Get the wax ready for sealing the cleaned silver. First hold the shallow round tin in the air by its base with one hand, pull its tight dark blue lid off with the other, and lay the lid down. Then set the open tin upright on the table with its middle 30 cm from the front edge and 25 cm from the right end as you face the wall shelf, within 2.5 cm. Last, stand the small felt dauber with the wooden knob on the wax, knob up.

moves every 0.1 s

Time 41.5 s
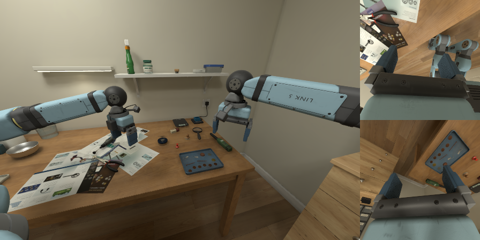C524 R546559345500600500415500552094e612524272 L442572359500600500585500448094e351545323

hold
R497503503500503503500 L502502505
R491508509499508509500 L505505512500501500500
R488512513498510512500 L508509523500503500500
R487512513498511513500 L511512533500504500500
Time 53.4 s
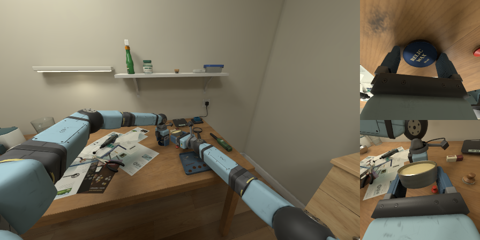C524 R495597408432508573573501568066e566585283 L470626434500600500569500427082e408551362

L500469500499500499500
L500460499497500497500e494484498
L501455499495500496500e495483498
L502451498494500495500e496483498
L504450496494500494500
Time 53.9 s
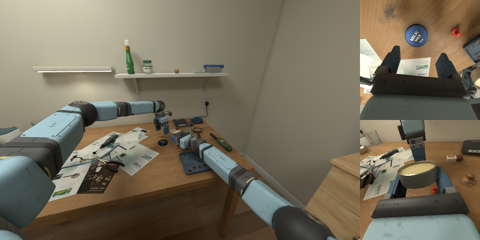C524 R495597409432508573573500568066e566585284 L471602433507599492568490428082e405543361

L508452492494500494500
L516458484493500494500
L524466475493500494500
L531477469494500495500e500491499
L534489467494500495500
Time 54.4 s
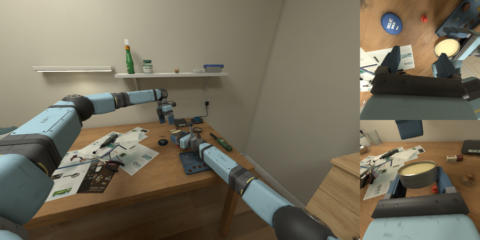C524 R495596409432508573573500568066e567585284 L483583421518597481566474430082e403536360

L531496469494500495500
L526500474495500495500
L519501481497500497500
L512501487
L506501494
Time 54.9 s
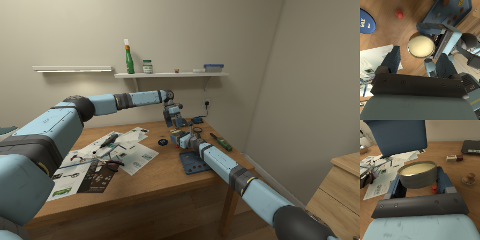C524 R495596409432508573573500568066e567585284 L494582409522594475565466432082e404538360

hold
hold
L500500500
hold
L501505499e500499500
L503511497
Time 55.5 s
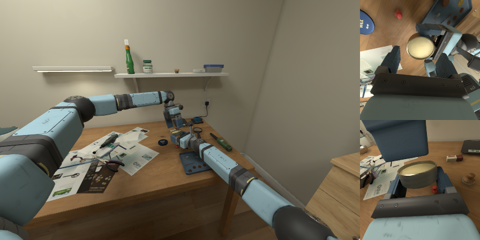C524 R495597409432508573573500568066e566585284 L494584409523594475565466432082e404538360

L504516496500500499500
L504518496
L503514497
L502508497
L501503498
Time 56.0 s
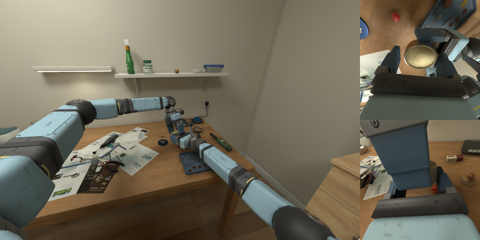C524 R495597409432508573573500568066e566585283 L496592407523594475564466432082e404541360

hold
hold
L500500500501500500460
L500500500501500500460
L500500500500500500460
L500500501500500500490
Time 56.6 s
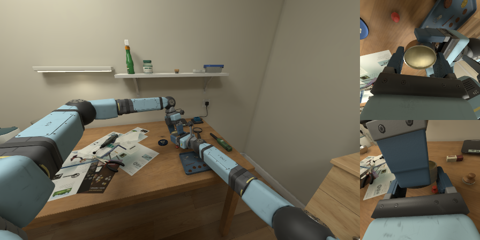C524 R495597409432509573573501568066e566585284 L496592407524594475564466432067e404541360

R500499500500500500528 L500500501500500500490
L500500500500500500490
hold
hold
hold
hold
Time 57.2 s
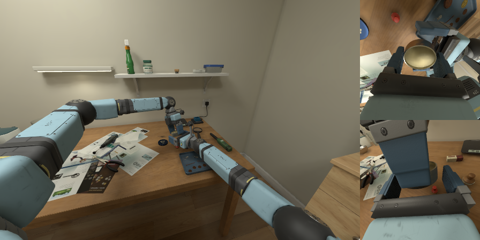C524 R495597409432509573573501568094e566585284 L496592407524594475564466432067e404541360

R504500496 L500497501
R512499488 L500492503
R522497479 L506490508500498501500e509493502
R528495472 L515491515501496502500e520493505
R532494467 L524494521503494504500e532494508
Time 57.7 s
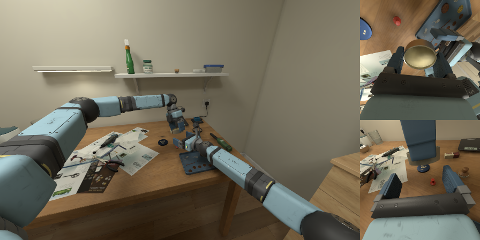C524 R503595400432509573573500568094e585585280 L499588411523594477567467433067e409539362

R534492465 L532498525504490506500e543493509
R535489464 L537502528505487508500e552494508
R535487465 L540506530505486508500e559498506
R534487465 L538514528505486508500e560502503
R534487465 L534525525506486509500
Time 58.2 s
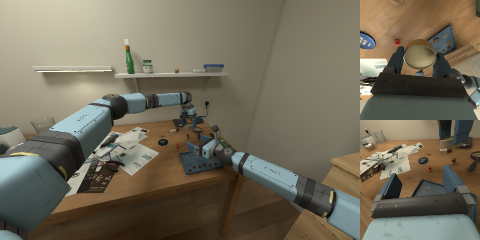C524 R522590380432509573573501568094e615577268 L519590426514598488584482449067e438537365

R532487467 L526536520506486509500
R528489472 L516545514506485508500
R521492479 L507547508505487507500
R514494485 L502542503504491505500
R508496491 L500533500502495503500e508512498
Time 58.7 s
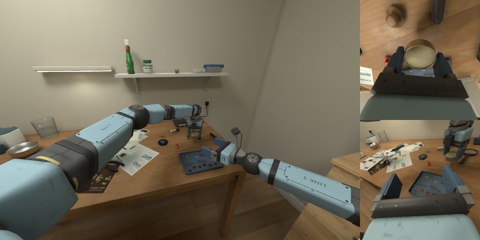C524 R535585366432509573573501568094e631571256 L527613432501600499595499470067e457549363

R504498497 L499523500501498501500
L500513500
hold
hold
hold
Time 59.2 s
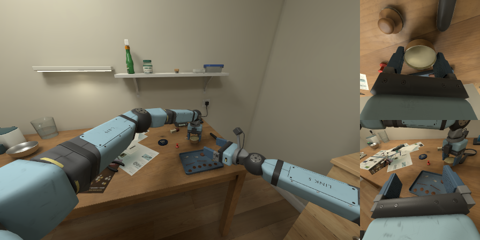C524 R536584365432509573573501568094e632570255 L527619432500600500596500471067e458551363

hold
L500508500
L500515500
L500515500
L500510500500500500515
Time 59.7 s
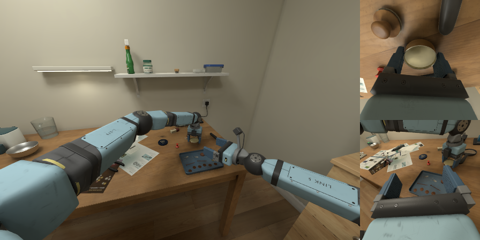C524 R536584365432509573573501568094e632570255 L527624432500600500596500471067e459554362

L500505500
hold
hold
L499499500
L499492500
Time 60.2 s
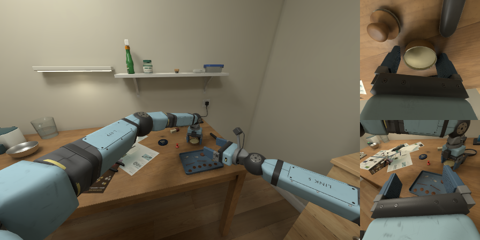C524 R536584365432509573573501568094e632570255 L527625432500600500596500471082e459555362

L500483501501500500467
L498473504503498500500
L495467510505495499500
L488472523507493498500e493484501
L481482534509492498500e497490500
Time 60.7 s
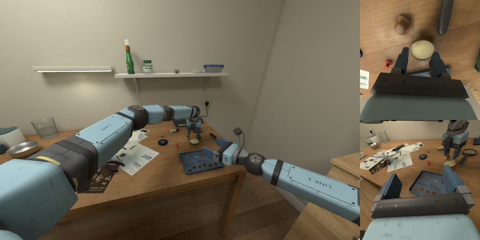C524 R536584365432508573573500568094e632571255 L524612438501600508598500478049e455548364

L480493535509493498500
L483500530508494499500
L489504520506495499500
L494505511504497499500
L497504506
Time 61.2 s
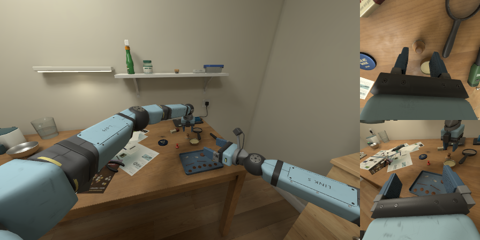C524 R536584365432509573573501568094e632571255 L517612452503598520599500488049e456549363

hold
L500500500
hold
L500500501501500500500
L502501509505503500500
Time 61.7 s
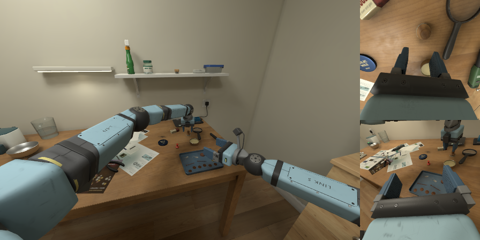C524 R536584365432509573573501568094e632571255 L516612452503598521599500488049e456550363

L503502518509507499500
L505505523512509498500
L505509524513509497500
L504515519511507498500
L503519513508505499500
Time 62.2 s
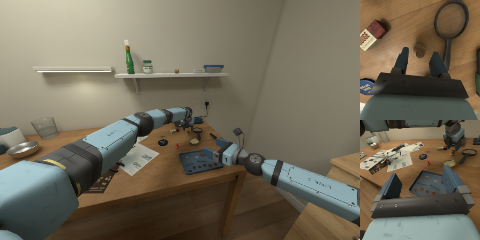C524 R536584365432509573573501568094e632571255 L519616463510591539597500474049e461556362

L502518506504503499500
L500512502
L500506500
hold
hold
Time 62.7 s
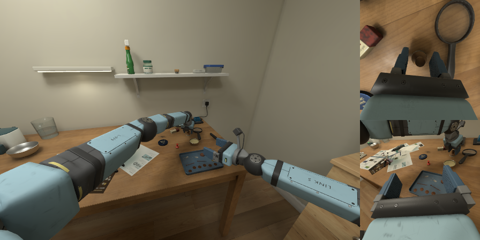C524 R536584365432509573573501568094e632571255 L519622465512590542596500472049e464561361

L500500500500500500460
L500500500500500500460
L500500500500500500460
L500500500500500500465
hold
hold
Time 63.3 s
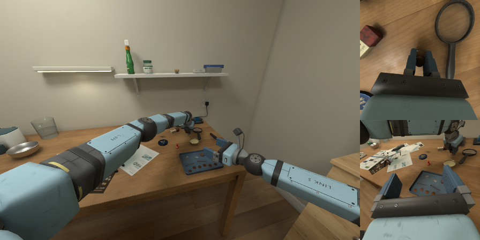C524 R536584365432509573573501568094e632571255 L519622465512590542596500472019e464561361

L500498500
L500492500
L500484499
L502475494e482477506
L504471486e474469508
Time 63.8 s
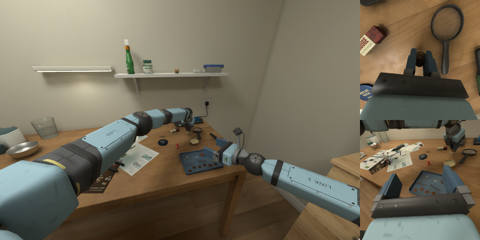C524 R536584365432509573573501568094e632571255 L520613463512590543596500472019e459554362

Re500501500 L507476473e467467507
L510486462e465470504
L512495456e471476502
L512500456e480481501
L511503462e487484499
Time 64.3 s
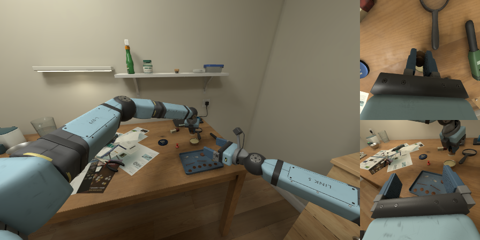C524 R536584365432509573573500568094e632570255 L525608442512590543596500472019e443539365

L509505470e494491500
L506508481
L504509490
L502506496
hold
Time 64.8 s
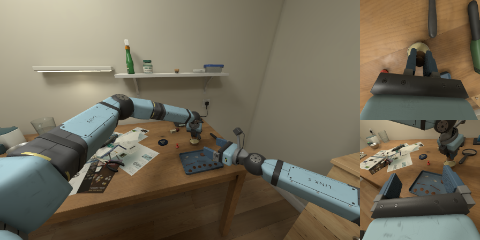C524 R536584365432509573573501568094e632571255 L527611434512590542596500472019e441537365

hold
L500505501
L501511501
L501513501
L501512502
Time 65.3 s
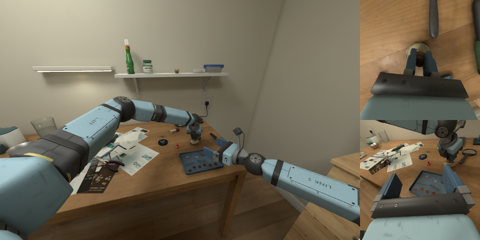C524 R536584365432509573573501568094e632571255 L528616434512590542596500472019e442540365

L501509502
L500506500500500500530
L500503500
hold
hold
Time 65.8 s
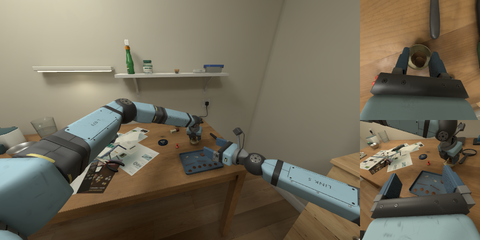C524 R536584365432509573573501568094e632571255 L528618435512590542596500472049e443542365

hold
hold
L500498500
L500491500
L500480500500500500540
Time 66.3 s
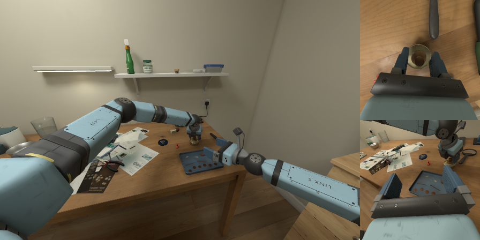C524 R536584365432509573573501568094e632571255 L528615435512590542596500472049e443541365

L500467500500500500540e495481498
L499457500500500500540e494477498
L500452500500500500540e493477497
L500454499500500500522e495478497
L500464500e497483497
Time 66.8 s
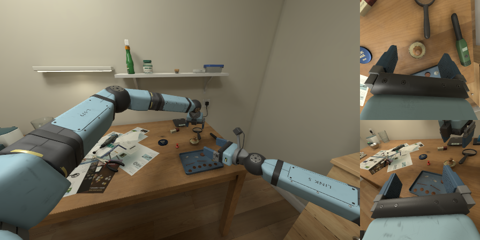C524 R536584365432508573573500568094e632570255 L528591435513590543596500472094e439529364

L500475500
L500487501
hold
hold
hold
